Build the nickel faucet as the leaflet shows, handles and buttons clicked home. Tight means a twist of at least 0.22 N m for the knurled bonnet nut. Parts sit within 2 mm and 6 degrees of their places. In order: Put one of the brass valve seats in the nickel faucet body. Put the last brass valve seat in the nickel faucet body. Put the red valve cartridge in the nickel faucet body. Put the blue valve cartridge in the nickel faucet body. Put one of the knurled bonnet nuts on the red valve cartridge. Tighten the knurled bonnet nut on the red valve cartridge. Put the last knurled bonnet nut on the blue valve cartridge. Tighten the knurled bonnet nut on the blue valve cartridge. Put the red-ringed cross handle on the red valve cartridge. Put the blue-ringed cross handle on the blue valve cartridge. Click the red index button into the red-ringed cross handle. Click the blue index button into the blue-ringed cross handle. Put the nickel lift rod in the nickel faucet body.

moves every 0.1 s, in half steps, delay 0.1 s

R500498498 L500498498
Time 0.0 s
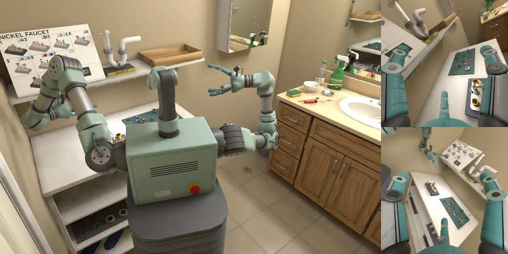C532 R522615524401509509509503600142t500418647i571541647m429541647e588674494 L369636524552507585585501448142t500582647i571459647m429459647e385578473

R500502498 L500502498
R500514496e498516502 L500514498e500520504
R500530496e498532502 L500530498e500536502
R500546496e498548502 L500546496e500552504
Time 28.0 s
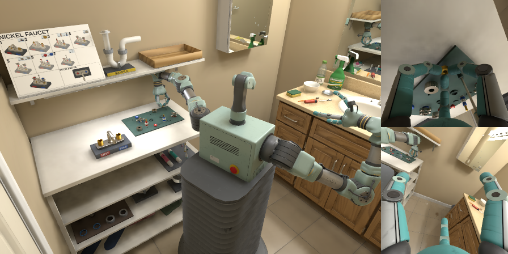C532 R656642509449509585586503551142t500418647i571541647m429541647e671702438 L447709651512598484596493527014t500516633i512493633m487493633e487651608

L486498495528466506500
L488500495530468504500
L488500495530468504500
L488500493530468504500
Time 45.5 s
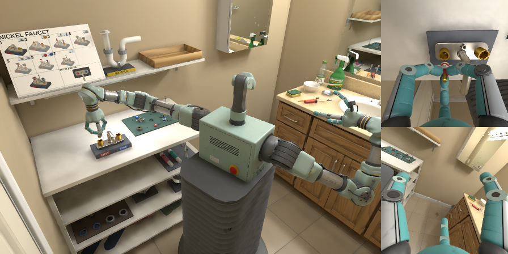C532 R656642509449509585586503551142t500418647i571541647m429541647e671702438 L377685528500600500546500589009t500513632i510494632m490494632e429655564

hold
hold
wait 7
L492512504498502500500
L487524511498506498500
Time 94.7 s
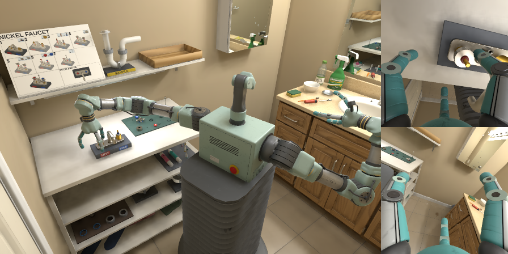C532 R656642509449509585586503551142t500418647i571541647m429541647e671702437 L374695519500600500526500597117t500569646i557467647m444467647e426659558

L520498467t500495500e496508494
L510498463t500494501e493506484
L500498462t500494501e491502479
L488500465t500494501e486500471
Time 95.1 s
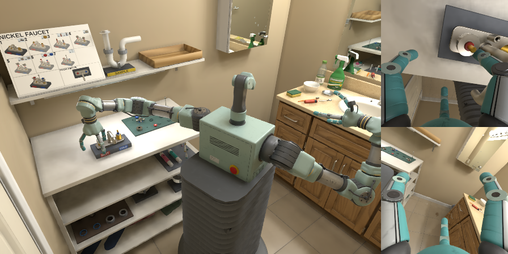C532 R656642509449509585586503551142t500418647i571541647m429541647e672702437 L377695514500600500526500597117t500568646i557467647m444467647e426660557

L478500471e486500465
L471498482t500499500
L467498490t500502500
L464498500t500503500
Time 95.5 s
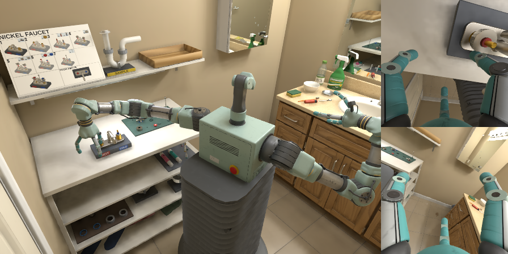C532 R656642509449509585586503551142t500418647i571541647m429541647e671702437 L374695509500600500526500597113t500562647i557467647m444467647e424660551

L465498510t500504500
L469498518t500504499
L476498526t500505499
L484500533t500506499
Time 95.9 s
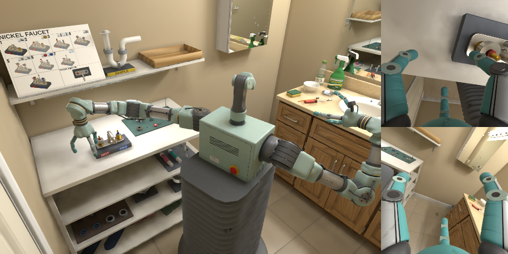C532 R656642509449509585586503551142t500418647i571541647m429541647e671702437 L368695510500600500526500597112t500562647i557467647m444467647e422658547

L494500534t500508499
L496498528t500509499
L497498522t500511499
L504498524t500512498
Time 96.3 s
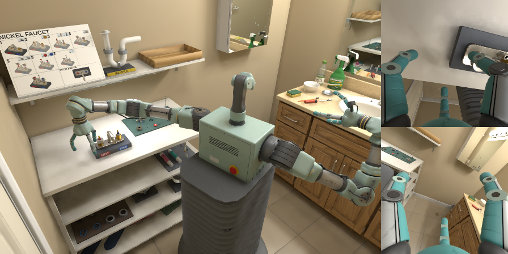C532 R656642509449509585586503551142t500418647i571541647m429541647e671702437 L365695515500600500525500597114t500564647i557467647m444467647e422658548

L513498523t500506499
L523498521t500499500
L529498516t500495501
L535498510t500494501
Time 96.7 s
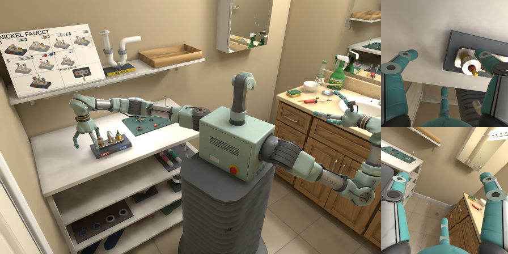C532 R656642509449509585586503551142t500418647i571541647m429541647e671702437 L368695520500600500526500597118t500570646i557467647m444467647e424658552

L534498504
L524498498
L512498497
hold
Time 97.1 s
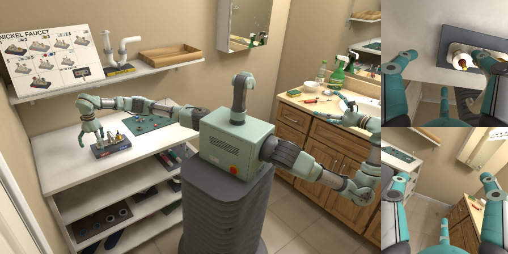C532 R656642509449509585586503551142t500418647i571541647m429541647e671702437 L373695521500600500526500597115t500566647i557467647m444467647e427659559

hold
hold
L500498502t500496500i497502500m503502500
L502498506
L503498510m503502500
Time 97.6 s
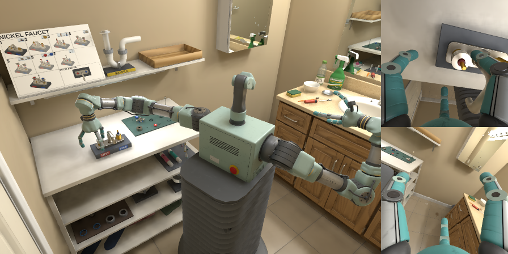C532 R656642509449509585586503551142t500418647i571541647m429541647e671702437 L373695521500600500526500597111t500563647i555468647m445468647e427659559

L503498510t500498500i497502500m503502500
L502498508t500498500i497502500m503502500
L502498508t500497500i497502500m503502500
L503498510t500497500i497502500m504502500
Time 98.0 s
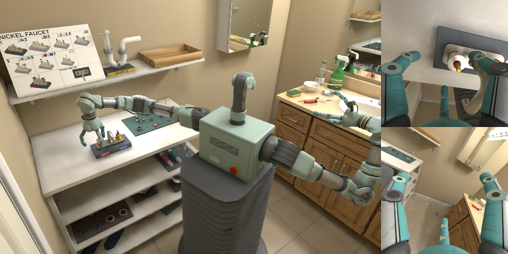C532 R656642509449509585586503551142t500418647i571541647m429541647e671702437 L374695523500600500526500597104t500560647i552470647m448470647e428659561

L503498510t500497500i497502500m504502500
L503498510t500497500i496502500m504502500
L503498510t500497500i496502500m504502500
L503498510t500497500i496502500m504502500
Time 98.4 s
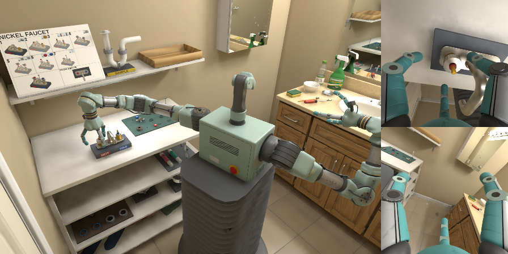C532 R656642509449509585586503551142t500418647i571541647m429541647e671702437 L374695525500600500526500597096t500557647i549472647m452472647e429659562

L503498510t500497500i496502500m504502500
L503500510t500497500i496502500m504503500
L503504510t500497500i496502500m504503500
L503506510t500496500i496502500m504503500
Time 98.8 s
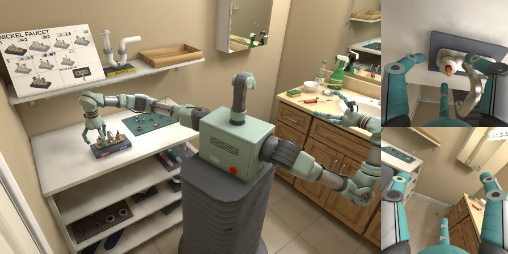C532 R656642509449509585586503551142t500418647i571541647m429541647e671702437 L375695528500600500526500597086t500553647i544475647m457475647e430659564

L502506508t500495500i496502499m504502499
L502506504t500495500i496502499m504502497
L500506500500498500500t500495500i496503498m504502496
L500506498500488500500t500495499i496502497m505503494
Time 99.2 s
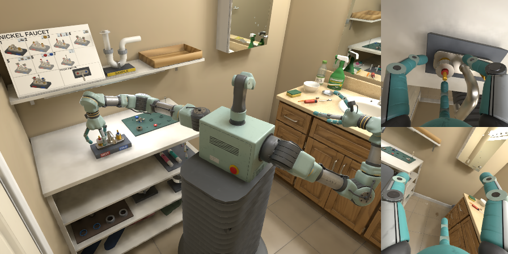C532 R656642509449509585586503551142t500418647i571541647m429541647e671702437 L375696530500600500526500597074t500547647i539477646m463479645e431659566

L500506498500478500500t500495497i495503494m505503494
L500506498500472500500t500495495i496502494m504502494
L500506498500470500500t500495494i496502494m504502494
L500506498500470500500t500495494i496502494m504502494
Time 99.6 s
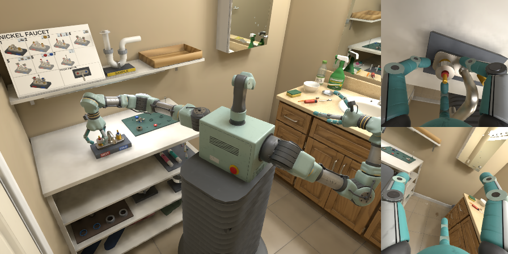C532 R656642509449509585586503551142t500418647i571541647m429541647e671702437 L375698530500600500513500599060t500540642i533481640m469482637e431659567

L500504498500470500500t500495494i496503494m504502496
L500502498500480500500i496503496m504503498
Lt500497497i496503498m504503500
Lt500497497i496502499m504503500
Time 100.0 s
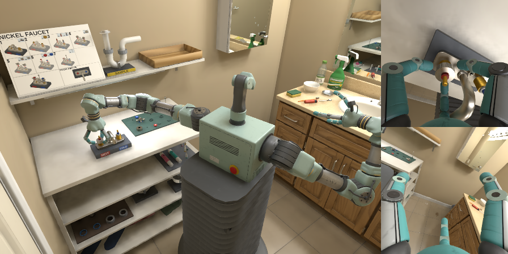C532 R656642509449509585586503551142t500418647i571541647m429541647e671702437 L375699530500600500497500600049t500535636i528484633m473484633e431659567

Lt500497497i495502499m504502500
Lt500496499i495502500m505502500
Lt500496500i496502500m505502500
Lt500497500i496503500m504502500
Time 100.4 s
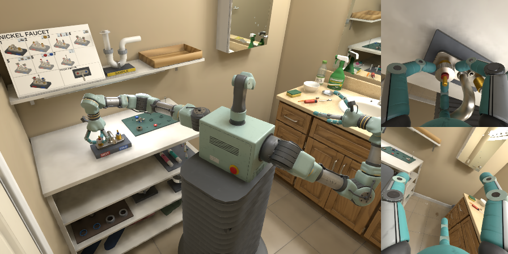C532 R656642509449509585586503551142t500418647i571541647m429541647e671702437 L375699530500600500496500600038t500530633i522487633m479488633e431659567

L500498498502504500500t500495500i500501500m500501500
L500498498502532500500t500494500
L500498498500564500500t500498500
L500500498500586500500t500493495i487507492m513507492
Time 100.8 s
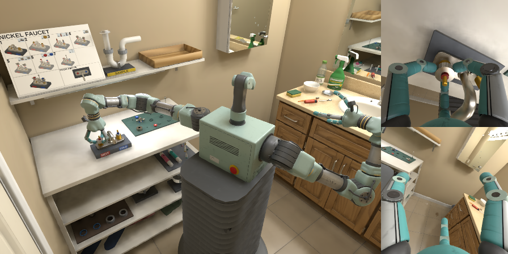C532 R656642509449509585586503551142t500418647i571541647m429541647e671702437 L375699530500600500508500600034t500525634i522487633m479489633e431659567

L500498496500586500500t500485489i477513482m524512482
L500498496500560500500t500479485i472517474m530515474
L500496498500530500500i473519475m530512474
hold
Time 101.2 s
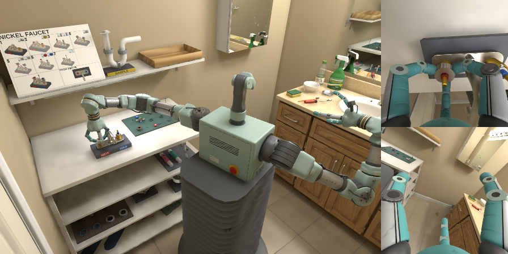C532 R656642509449509585586503551142t500418647i571541647m429541647e671702437 L375699530500600500551500586031t500524632i519485632m479492632e431660567

Lt500480486m532511474
Li475520475
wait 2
Li475521475m533510474
hold
L502496496
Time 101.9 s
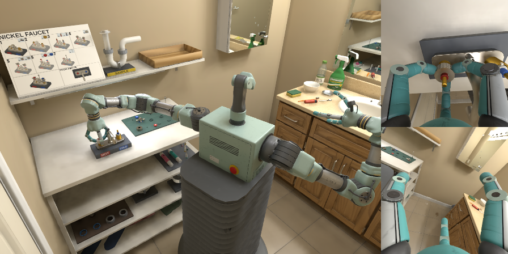C532 R656642509449509585586503551142t500418647i571541647m429541647e671702437 L375699530500600500552500585031t500524632i519485632m479492632e431660567

Lm533509473
hold
hold
Lt500489494i485512490m518507489
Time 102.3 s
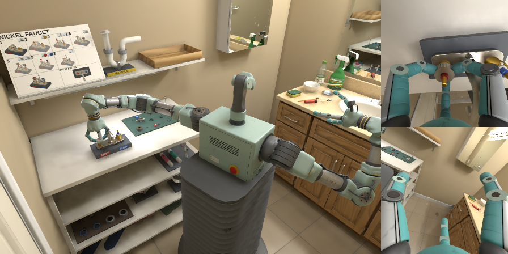C532 R656642509449509585586503551142t500418647i571541647m429541647e671702437 L375699530500600500552500585031t500524632i520486632m480492633e431660567

Lt500501500i499500500m500501500
Lt500502500i501499500m499499500
Lt500503500i502499500m498498500
Lt500503500i503499500m497497500
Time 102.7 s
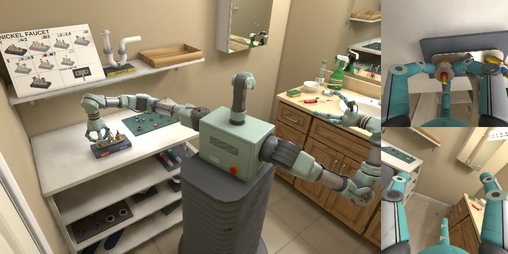C532 R656642509449509585586503551142t500418647i571541647m429541647e671702437 L376699530500600500552500585034t500526633i521484633m478492633e431660567

Lt500505500i505498500m494495500
Li506499500m495495500
Lt500502500i503501500m498496500
hold
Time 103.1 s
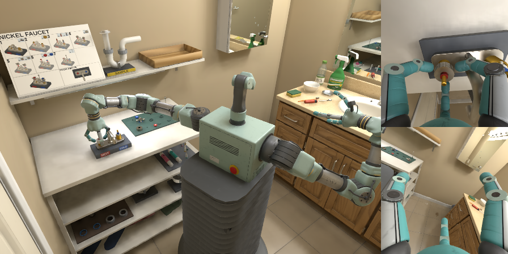C532 R656642509449509585586503551142t500418647i571541647m429541647e671702437 L376699530500600500553500585045t500531633i526483633m473487633e431660567

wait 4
L498498498
hold
hold
hold
L500498498500468500500
L500498498500434500500
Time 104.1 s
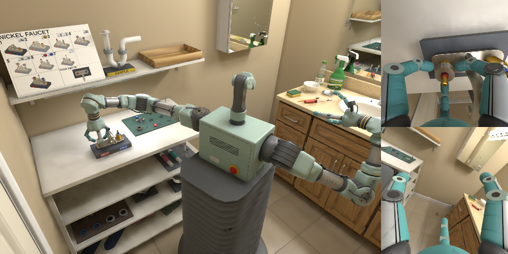C532 R656642509449509585586503551142t500418647i571541647m429541647e671702437 L375699530500600500553500585045t500531633i526484633m474485633e431660567

L500498498500412500500
L500498498500412500500
L500498498500440500500
hold
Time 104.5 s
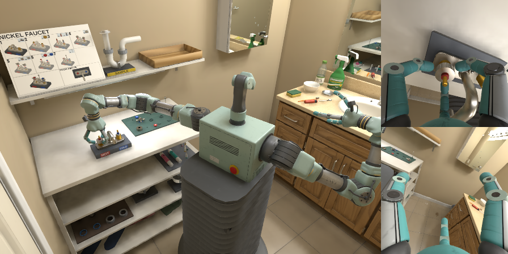C532 R656642509449509585586503551142t500418647i571541647m429541647e671702437 L375699530500600500503500600045t500531633i526484633m474485633e431659567

hold
hold
L500498498500500500500t500497500i496503500m504502500
Li495503500m505502500
Li495503499m505502499
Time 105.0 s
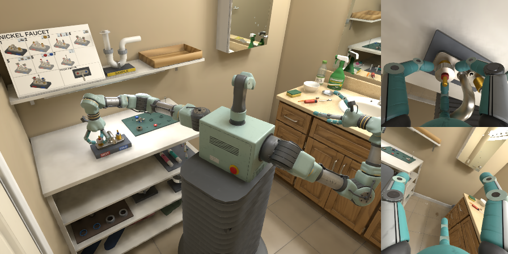C532 R656642509449509585586503551142t500418647i571541647m429541647e671702437 L375699530500600500496500600044t500530633i526485633m474486633e431659567

Lt500494500i495503499m505503499
Lt500495500i495503500m504503500
Lt500501500i499500500m500501500
Lt500493496i488507493m511506493
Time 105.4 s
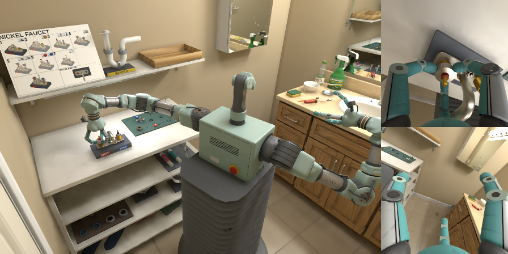C532 R656642509449509585586503551142t500418647i571541647m429541647e671702437 L375699530500600500496500600034t500526633i521488634m479488633e431659567

L500500496t500484490i478513482m521512483
L500498498500506500500t500478485i472516474m527516475
L502498498500532500500t500479486i474516475
L502496498500564500500i474516476m526515477
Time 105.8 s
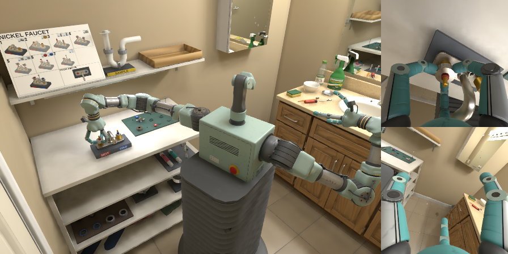C532 R656642509449509585586503551142t500418647i571541647m429541647e671702437 L375699530500600500497500600031t500525632i519488632m480488632e431659567

L502496498500586500500m527515477
L502496496500588500500i476519476m528513477
L504496496500562500500i478521477m530510477
L504496496
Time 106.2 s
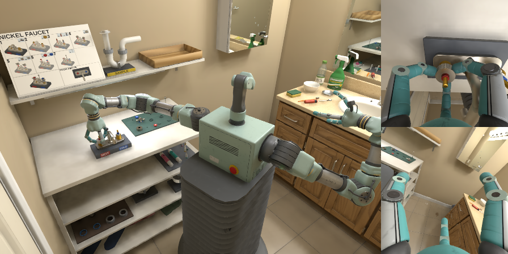C532 R656642509449509585586503551142t500418647i571541647m429541647e671702437 L375699530500600500545500589031t500524632i516484632m478493631e431659567

L504496496500512498500i479522477m531509477
hold
Li479523476m531508476
hold
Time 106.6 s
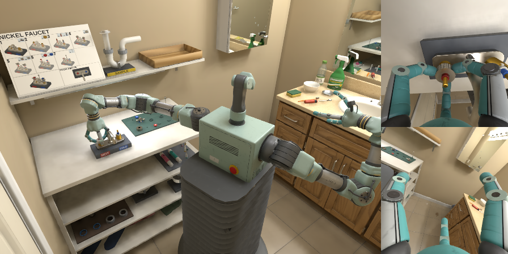C532 R656642509449509585586503551142t500418647i571541647m429541647e671702437 L375699530500600500551500586031t500524632i516484632m478493631e431659567

Li480524476m531507476
Lt500484491i481518482m525509483
Lt500494497i493507496m510502496
L504496496500504500500t500501500i500500501m500500501
Lt500502500i502499500m498499500
Lt500503500i502499500m497498500
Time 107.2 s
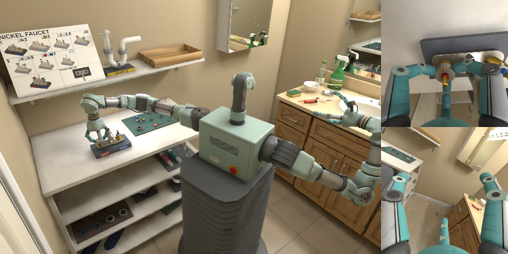C532 R656642509449509585586503551142t500418647i571541647m429541647e671702437 L375699530500600500552500585032t500525632i517484633m478493632e431659567

Lt500504500i503499499m496498500
Lt500505500i507500499m496495500
Lt500503500i508500499m498495500
Li506502500m499495500
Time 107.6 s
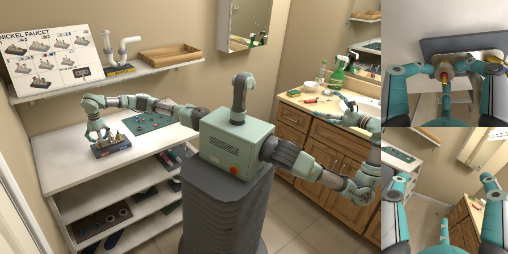C532 R656642509449509585586503551142t500418647i571541647m429541647e671702437 L376699530500600500553500585043t500530632i523482632m474489632e431659567

Li502502500
Li500502501
Lm500499500
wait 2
L500478498i501500500
L500456498
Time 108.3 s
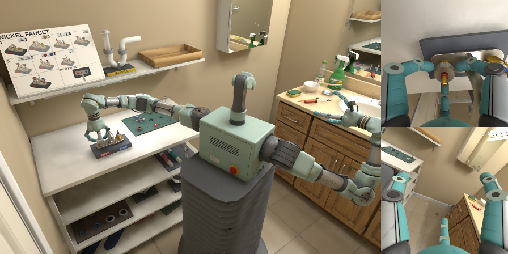C532 R656642509449509585586503551142t500418647i571541647m429541647e671702437 L376699530500600500553500585046t500531632i526485633m473485632e431659567

L504428502500504506500
L512414507503510514500
L521416517504518524500
L527430522502524530500
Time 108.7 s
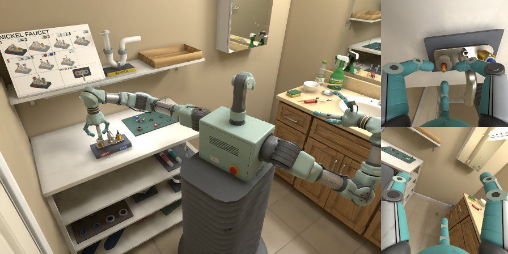C532 R656642509449509585586503551142t500418647i571541647m429541647e671702437 L376688530497600500555502584046t500531632i527484633m473485632e431657566

L536450530502528532500
L544464535500530530500
L555484547500534526500
L564498556500536524500e575498579
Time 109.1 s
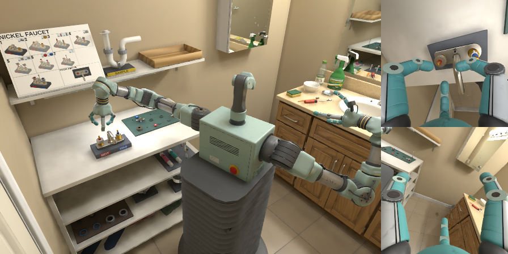C532 R656642509449509585586503551142t500418647i571541647m429541647e671702437 L382678536477597503567513573046t500531632i527484633m473485632e437656576

L574516567499538522500e588502587
L583526573499538518500e593514584
L587536575497538514500
L585540575497540508500
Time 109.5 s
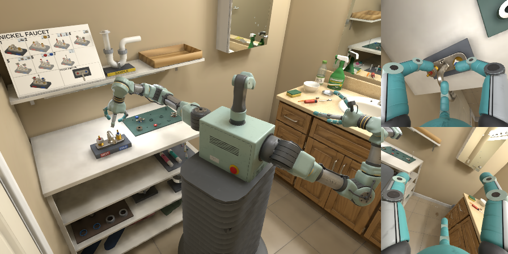C532 R656642509449509585586503551142t500418647i571541647m429541647e671702437 L393679547465593509578523558046t500531632i527484633m473485632e453657592

L583546577496540504500
L581546575498542502500
L579544571496542502500
L572538566494542502500e588538533
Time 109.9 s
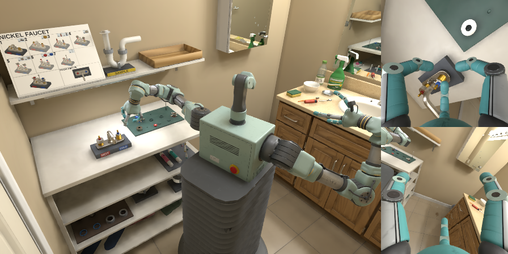C532 R656642509449509585586503551142t500418647i571541647m429541647e671702437 L410688563463591517589530533046t500531632i527484633m473485632e470663603

L558534558492540502500
L541532550490538505500
L518534535492526504500
L501536522496514502500
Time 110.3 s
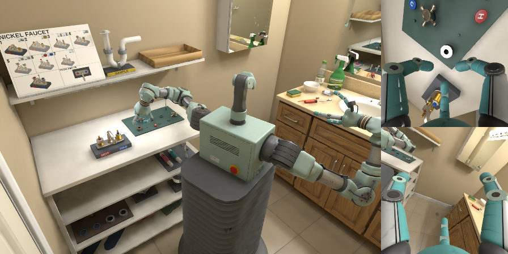C532 R656642509449509585586503551142t500418647i571541647m429541647e671702437 L422695575466591522594533508046t500531632i527484633m473485632e485670608

L493528510
L494514504500502500500
hold
L500500498
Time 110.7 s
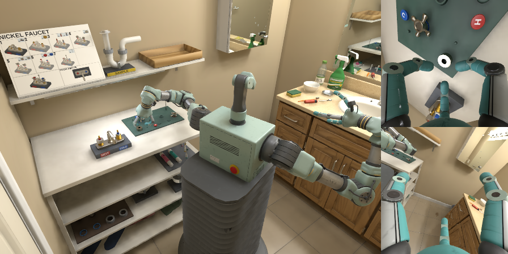C532 R656642509449509585586503551142t500418647i571541647m429541647e671702437 L422700578466591522594534501046t500531632i527484633m473485632e488674608

hold
hold
hold
L496504500496504496500
L492510502491508491500
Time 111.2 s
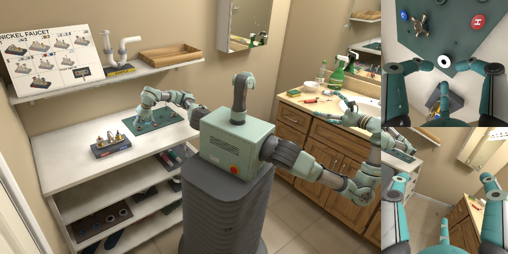C532 R656642509449509585586503551142t500418647i571541647m429541647e671702437 L422701578466591522594534501046t500531632i527484633m473485632e489675608

L486518505485514485500
L484524507481516479500
L484530507476520475500
L484532507476522473500
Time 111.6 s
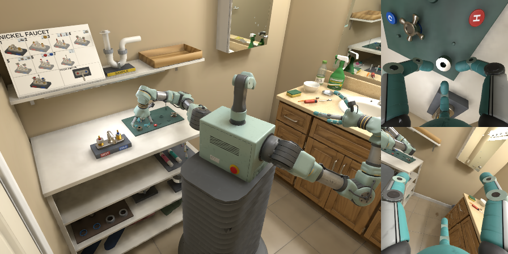C532 R656642509449509585586503551142t500418647i571541647m429541647e671702437 L420705579478596515597524490046t500531632i527484633m473485632e486675607

L486528505478522473500
L490526505480520475500
L494522502487514481500
L496520500491510487500
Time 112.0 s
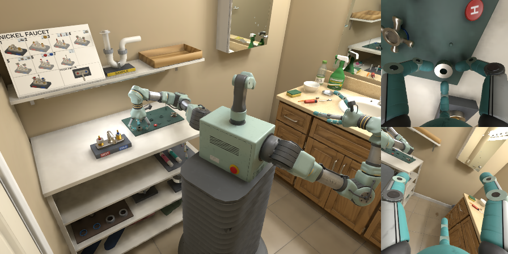C532 R656642509449509585586503551142t500418647i571541647m429541647e671702437 L419710580494600504597507476046t500531632i527484633m473485632e481676605

L498512498
L498506498498502496500
hold
hold
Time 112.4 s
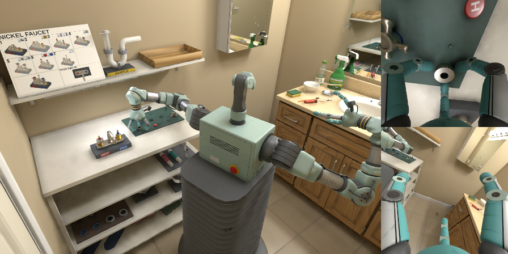C532 R656642509449509585586503551142t500418647i571541647m429541647e671702437 L418713580501600500596500471046t500531632i527484633m473485632e479676605

L500498498
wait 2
Lt500496501i495503500m504502501
hold
Li495503500m504502500
Lt500495500i495503500m505503500
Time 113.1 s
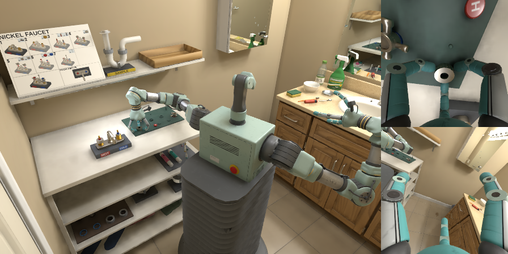C532 R656642509449509585586503551142t500418647i571541647m429541647e671702437 L418713580501600500596499472039t500528633i523487633m476486633e479676605

Lt500495500i495503500m505503500
Li495503500m505503500
Lt500497497i493504496m507504496
Lt500492494i487507490m513507490
Lt500487492i482510486m518510486
